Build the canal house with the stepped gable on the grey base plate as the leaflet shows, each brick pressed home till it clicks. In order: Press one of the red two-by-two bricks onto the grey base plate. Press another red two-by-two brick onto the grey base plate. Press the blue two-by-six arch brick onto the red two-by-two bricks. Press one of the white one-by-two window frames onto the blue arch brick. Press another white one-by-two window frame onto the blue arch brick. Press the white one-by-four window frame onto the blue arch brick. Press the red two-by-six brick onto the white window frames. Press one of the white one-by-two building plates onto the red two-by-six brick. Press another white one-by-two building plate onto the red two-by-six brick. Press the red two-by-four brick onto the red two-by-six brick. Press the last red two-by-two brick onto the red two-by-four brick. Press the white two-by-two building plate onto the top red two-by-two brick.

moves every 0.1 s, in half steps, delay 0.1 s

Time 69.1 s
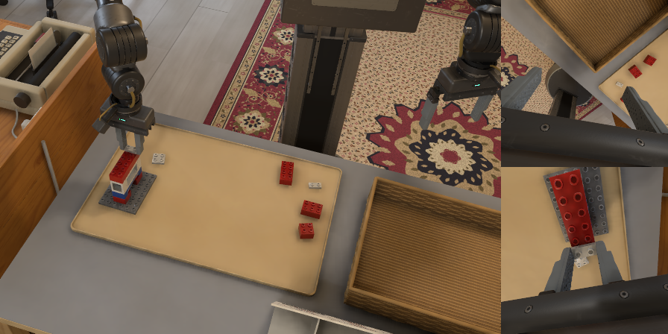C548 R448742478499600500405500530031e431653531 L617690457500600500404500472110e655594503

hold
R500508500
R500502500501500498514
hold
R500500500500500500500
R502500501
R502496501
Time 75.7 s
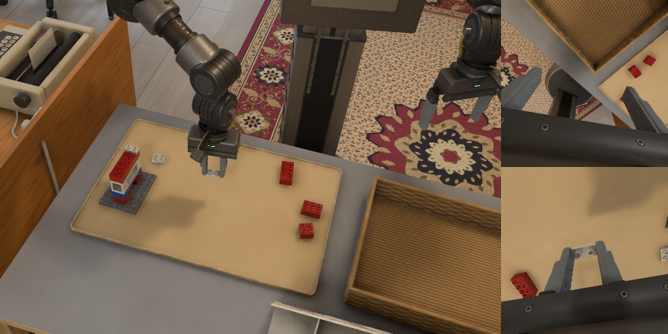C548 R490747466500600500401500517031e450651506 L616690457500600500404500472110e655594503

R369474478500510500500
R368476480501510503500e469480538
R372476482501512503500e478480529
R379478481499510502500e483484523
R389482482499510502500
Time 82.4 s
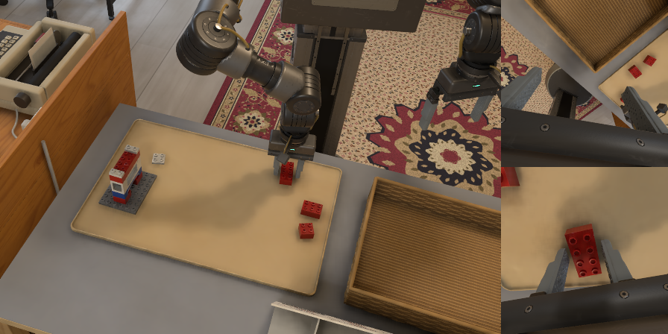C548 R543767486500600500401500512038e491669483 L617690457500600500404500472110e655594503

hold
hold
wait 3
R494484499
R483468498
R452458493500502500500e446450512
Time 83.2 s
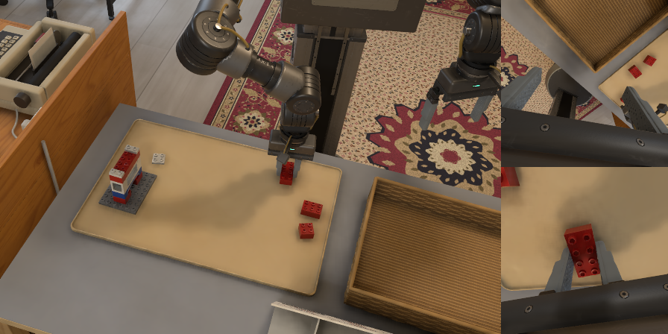C548 R543765485500600500401500512030e489667484 L617690457500600500404500472110e655594503

R418458488500504500500e422448524
R389462482500506500500e394452541
R380466479500506500500e389456552
R378470478502506501500
R378466478502506501500
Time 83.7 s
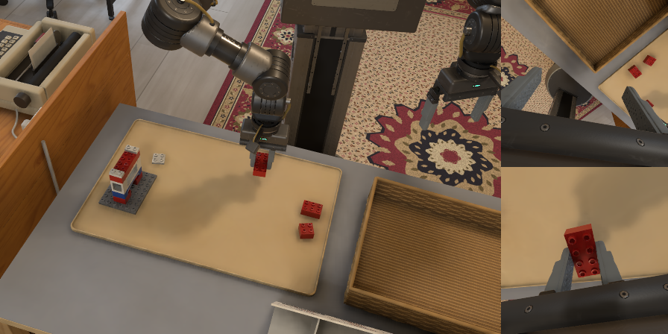C548 R519755482500600500401500516030e465656494 L616690457500600500404500472110e655594503

R380468479500508500500
R380468479500508500500
R380468479500506500500
R378468478500506500500e440470566
R378468478499506502500
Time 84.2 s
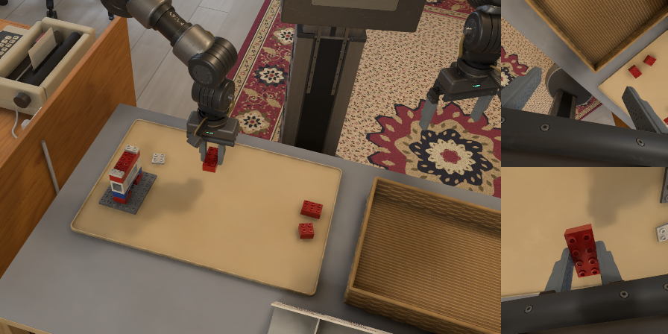C548 R489747476501600500402501522030e445651511 L616690457500600500404500472110e655594503

R380468479499506502500
R380466479501506503500
R380468479500506500500
R384474479500506500500
R396484483499506502500e489484521
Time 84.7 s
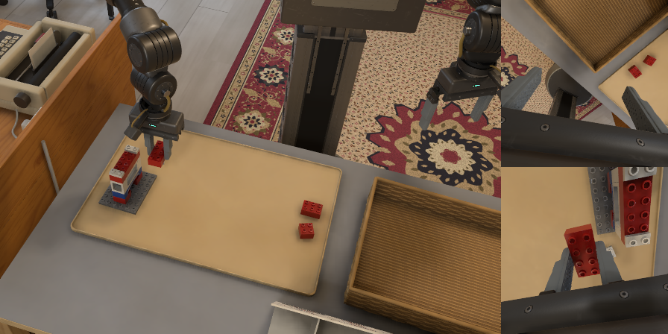C548 R459738471501600500404501527030e436648523 L616690457500600500404500472110e655594503

R425498487e495492509
R456508490499502502500e499498502
R482510495
R494506499
hold
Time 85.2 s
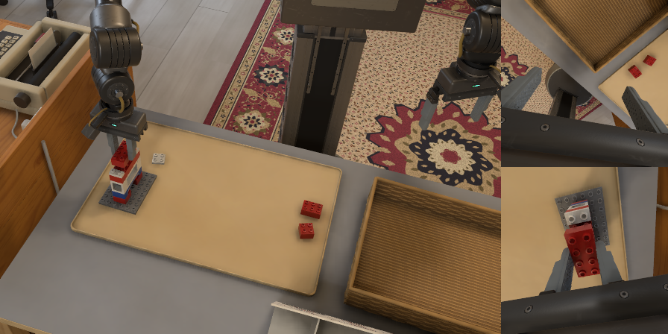C548 R445738468500600500404500529030e435647524 L616690457500600500404500472110e655594503

hold
R502510501
R500516500500502500500
R501518498
R501512498
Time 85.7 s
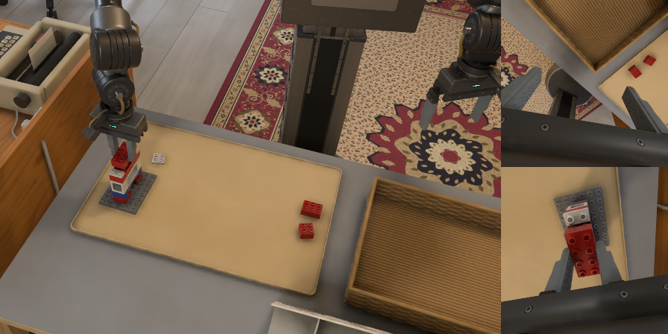C548 R445740469500600500405500530030e435648524 L616690457500600500404500472110e655594503

R500510500
R499508502
R500506500
hold
R500504500
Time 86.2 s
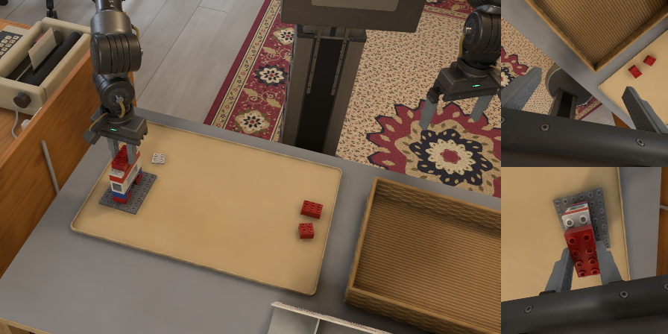C548 R445741468500600500405500530030e435649524 L617690457500600500404500472110e655594503

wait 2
R500512500
R499520502
R497528501
R496534500
R496534500
hold
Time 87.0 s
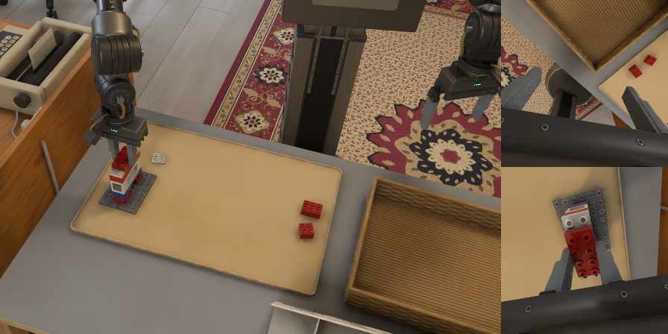C548 R445742468500600500405500530030e436650523 L617690458500600500404499472110e655594503

hold
R497516501
R500504500500500500514
R500502500
hold
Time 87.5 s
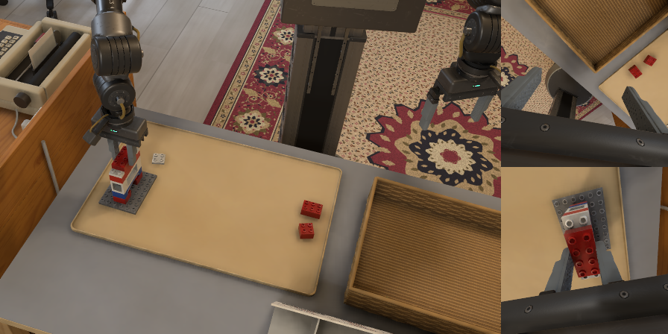C548 R445742468500600500405500530039e435650524 L616690457500600500404500472110e655594503

hold
R502496501
R502482501
R503462499
R511432497
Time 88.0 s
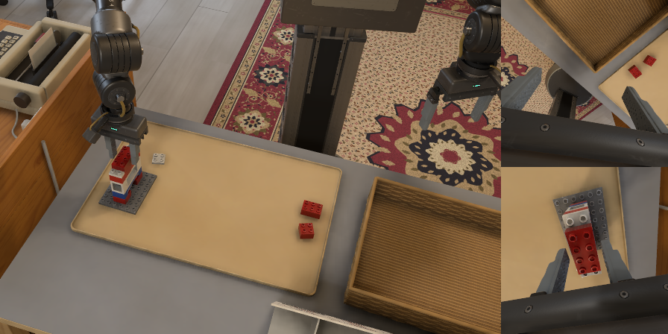C548 R445738468500600500405500530044e435648524 L616690457500600500404500472110e655594503

R526414493500496500500
R565434485502492501500
R601472477503490499500e538470454
R621510469503488499500e548484439
R623526465500486500500e552494437
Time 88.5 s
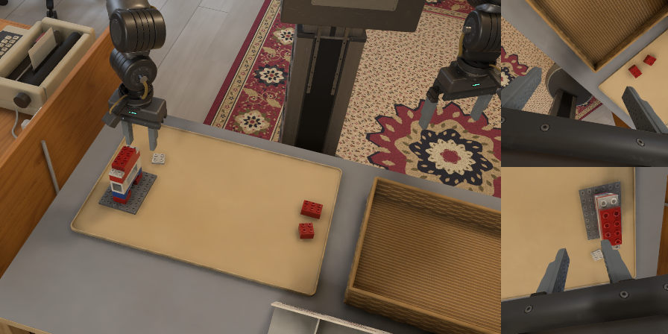C548 R459726465500600500403500525044e439641521 L616690457500600500404500472110e655594503

R622534467500486500500e559504432
R621534469500488500500e563510432
R624536471501488498500e570508433
R621534472501488498500
R621534469498486499500
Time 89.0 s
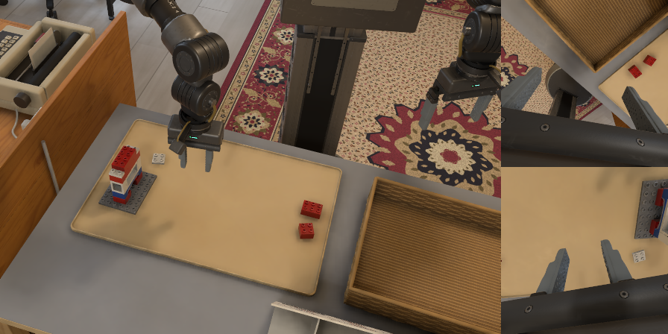C548 R493734456500600501401500513044e458643500 L616690457500600500404500472110e655594503

R623536468498486499500
R623536468498486499500
R621534469500488500500
R621534469500488500500
R621534469500488500500
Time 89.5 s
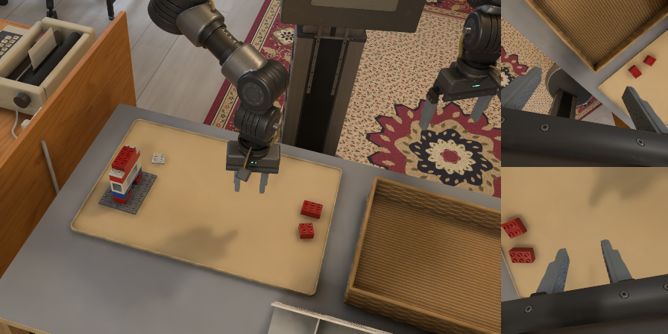C548 R524743448500600501400500501044e483650486 L616690457500600500404500472110e655594503

R621534469498486499500
R620536471498486499500e618520474
R604548474498488499500
R581558480500492500500
R547556489
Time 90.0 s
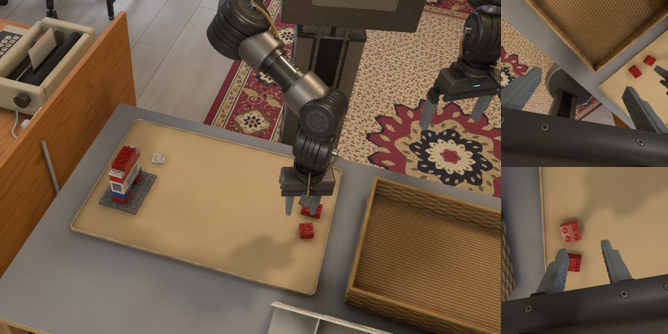C548 R549752442500600501400500492044e507656480 L617690457500600500404500472110e655594503

R516546495
R501528498
R498512499
hold
hold
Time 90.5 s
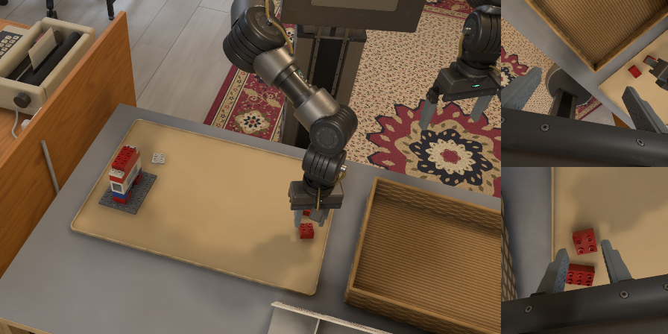C548 R553759441500600501400500491044e515663480 L616690457500600500404500472110e655594503

hold
R498512499
R497524501
R497536501500502500500
R500538500
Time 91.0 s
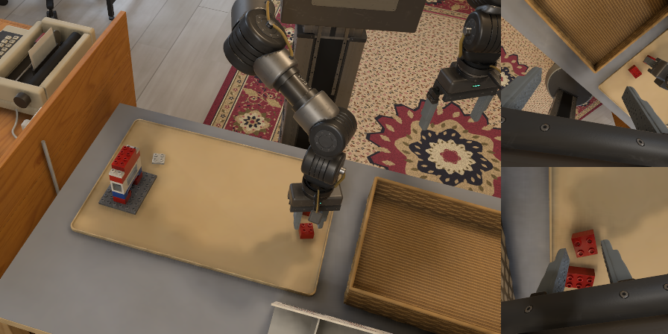C548 R553763441500600501400500491044e515666480 L616690457500600500404500472110e655594503

R500532500
R500522500
hold
hold
hold
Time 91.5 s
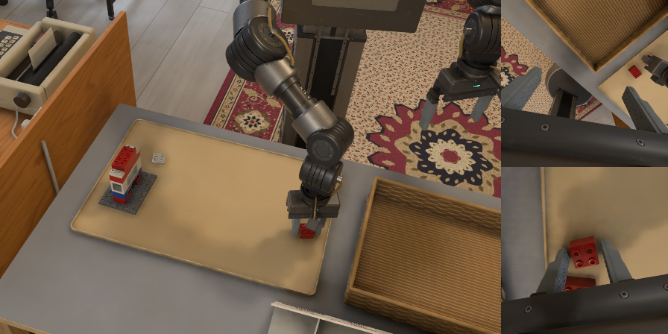C548 R553767441500600500400500492044e516669480 L616690457500600500404500472110e655594503

R500502500498500499474
hold
hold
hold
hold
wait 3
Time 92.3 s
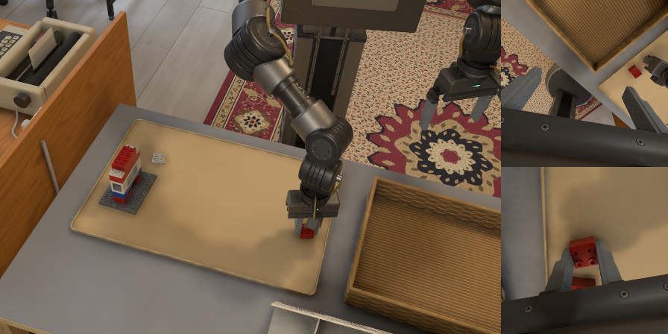C548 R553767441500600500400500492030e516669480 L617690457500600500404500472110e655594503

R495486502
R484468505500502500500
R453456511500506500500
R419458520502508501500
R393462527502510501500
R382466530502512501500
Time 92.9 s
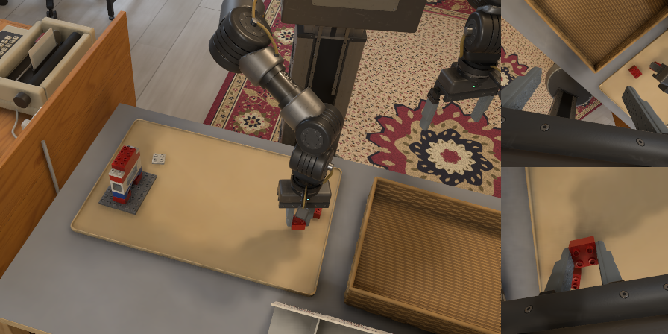C548 R544760443500600499400500495030e505663480 L617690457500600500404500472110e655594503

R379468531500512500500e379458531
R384468531501512498500e387460538
R382468530500512500500e392464545
R382468530502512501500e402466548
R378470533502512501500e406472554
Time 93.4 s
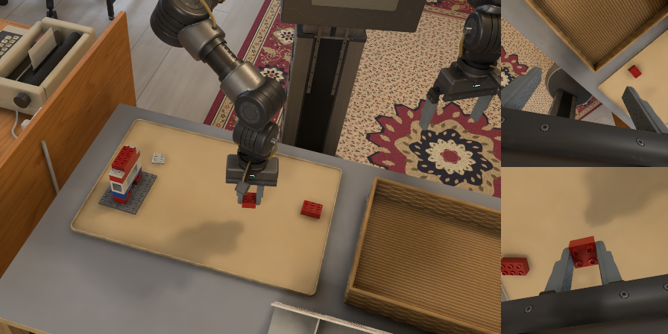C548 R512750451500600499400500506030e471653491 L617690457500600500404500472110e655594503

R380466529500512500500e406468561
R379470531500514500500e413472565
R382468530500514500500
R384470531502512501500
R384470531502512501500
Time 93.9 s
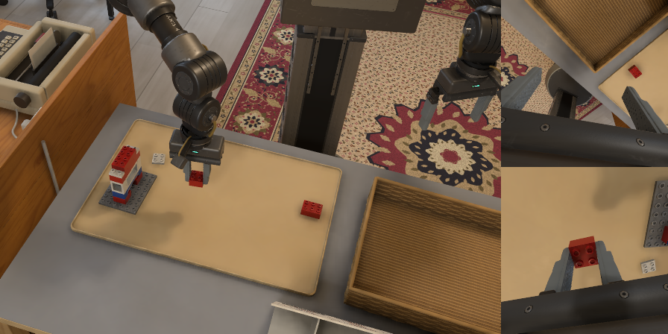C548 R482742459500600499402500517030e449648507 L616690457500600500404500472110e655594503

R382470530502512501500
R382468530500512500500
R387472529500512500500
R402480527502510501500e468486548
R429496519502506501500
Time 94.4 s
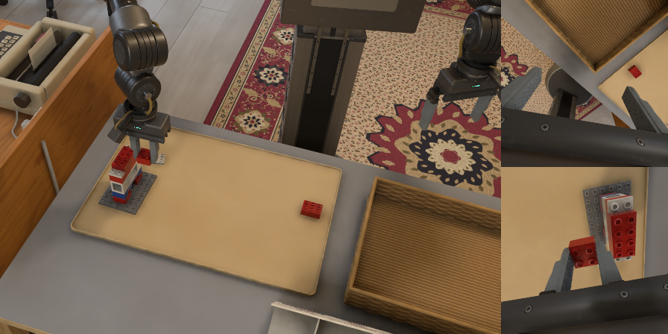C548 R453734466501600500404501527030e437645522 L616690457500600500404500472110e655594503

R456508511501504503500
R480512503
hold
R500502500
hold
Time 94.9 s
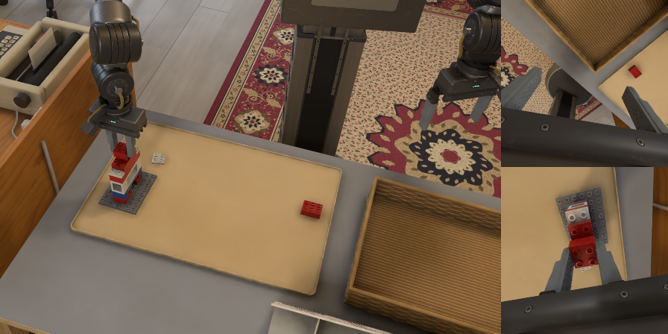C548 R445735468500600500404499530030e436646524 L616690457500600500404500472110e655594503

hold
R502506501
R500510500
R500512500
R500510500498500499500
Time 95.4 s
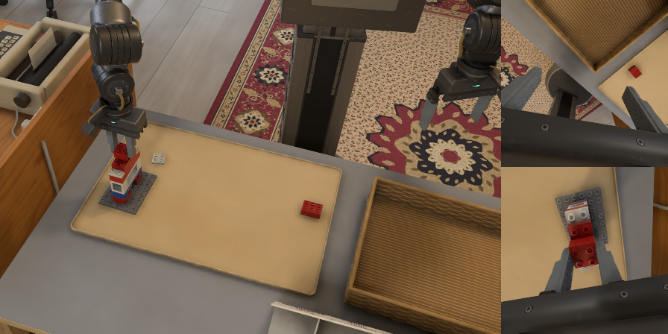C548 R445736468500600500404499530030e435646524 L616690457500600500404500472110e655594503

R500512500
R500514500
R499520502
R497524501
hold
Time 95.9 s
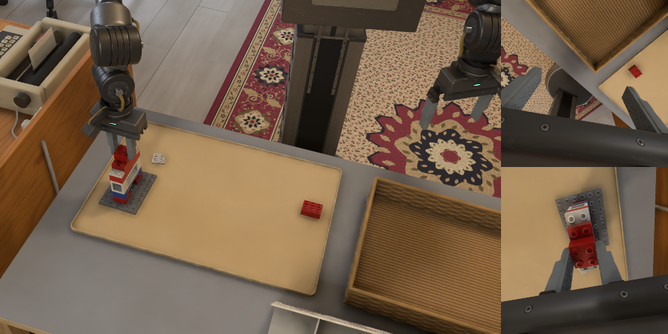C548 R445737468500600499405500530030e435647524 L617690457500600500404500472110e655594503

hold
hold
R500510500
R500504500500500500514
R500502500
hold
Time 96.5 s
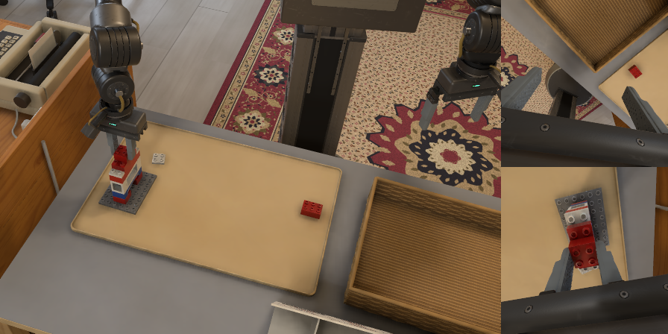C548 R445737468500600499405500530039e435647525 L616690457500600500404500472110e655594503

hold
R502498501
R502482501
R503462504
R515442524500494500500
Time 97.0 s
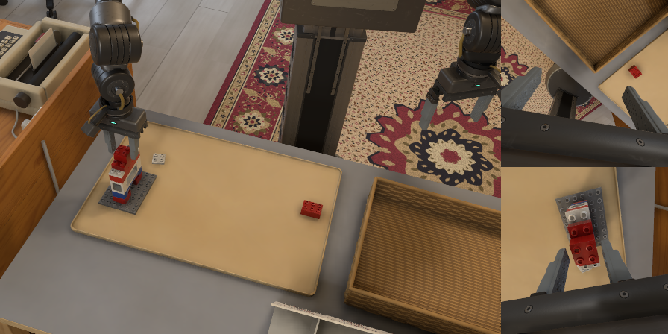C548 R445733468500600499404500530044e435646525 L616690457500600500404500472110e655594503

R529442547502486501500
R543488573502478501500
R549546583501474498500e473518547
R546594579501474498500e477536535
R540614566501478498500e486540518
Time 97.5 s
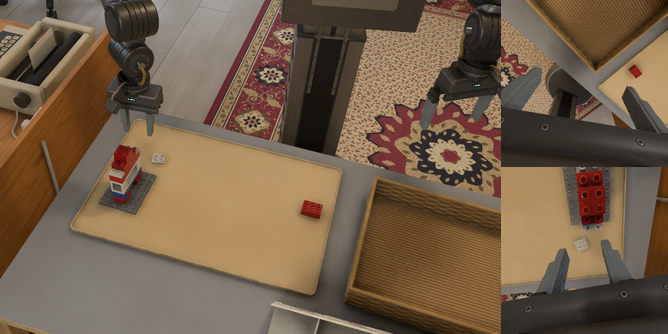C548 R455735484500600499401500512044e429647535 L617690457500600500404500472110e655594503

R533618554503484499500e490552506
R527606544500486500500e495554502
R520582531500490500500e495544502
R510556519e496530503
R503530506
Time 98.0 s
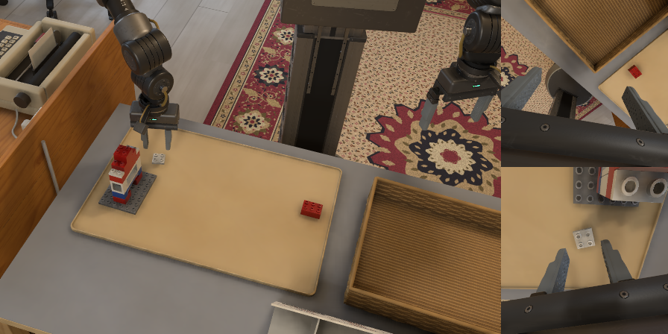C548 R461758494500600500400500502044e429659535 L616690457500600500404500472110e655594503

hold
hold
hold
R501514503
R499526502
R499538502
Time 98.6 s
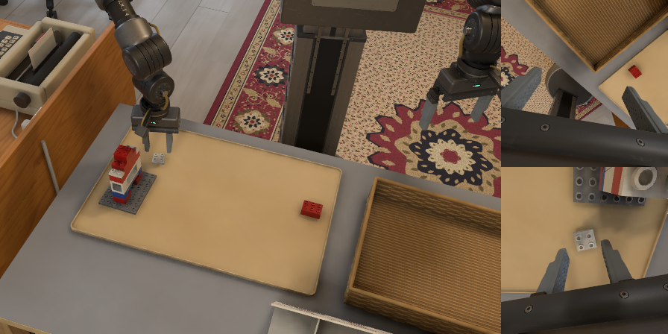C548 R461761495500600500400500502044e429661534 L617690457500600500404500472110e655594503

R499540497
R500534500
R501522498
R500512500
hold
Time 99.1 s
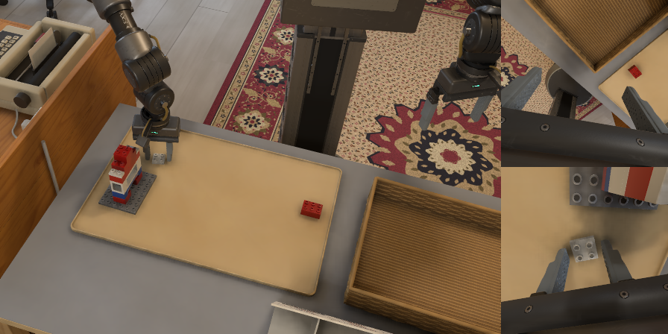C548 R461768494500600500400500502044e430664533 L616690457500600500404500472110e655594503

hold
R502502501500498500474
hold
R500502500500500500500
hold
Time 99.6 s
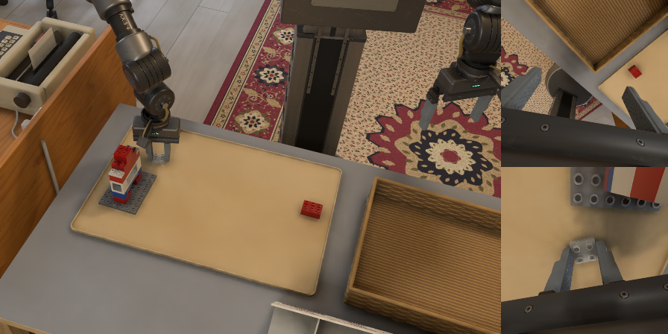C548 R461768494500600500400500501031e430664533 L616690457500600500404500472110e655594503

hold
hold
R500484500
R499462497
R494430486500504500500
R486406475500508500500
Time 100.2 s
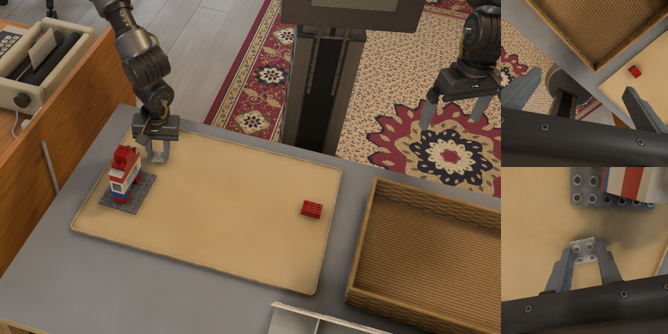C548 R460763494500600500400500502030e429661535 L616690457500600500404500472110e655594503

R479388464500512500500e495448513
R472386455500514500500e504444502
R466388444502518501500e512438486
R460402434502520501500e521434473
R455432422502524501500
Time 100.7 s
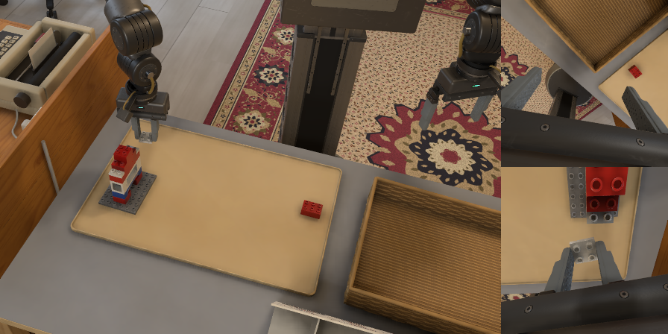C548 R454735483500600500401500514030e430647534 L616690457500600500404500472110e655594503

R453464418500526500500
R463496437499520502500
R477516463499512502500
R490518485
R496510495
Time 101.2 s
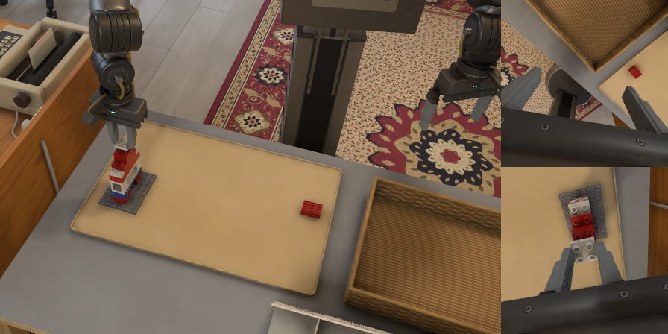C548 R445730468500600501405500530030e435645525 L616690457500600500404500472110e655594503

hold
hold
hold
R500506500
R502508501
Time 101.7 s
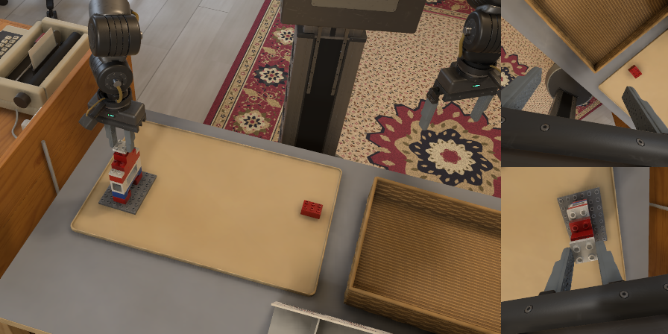C548 R445731468500600500405500530030e435645525 L616690457500600500404500472110e655594503

R502510501
R502510501
R500512500
R500516500
R497520501
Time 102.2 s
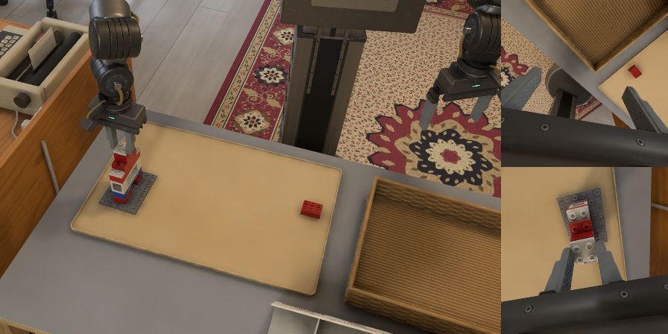C548 R445732468500600500405500530030e435646525 L617690457500600500404500472110e655594503

R497522501
R497518501
hold
hold
R500510500
R500504500501500498515
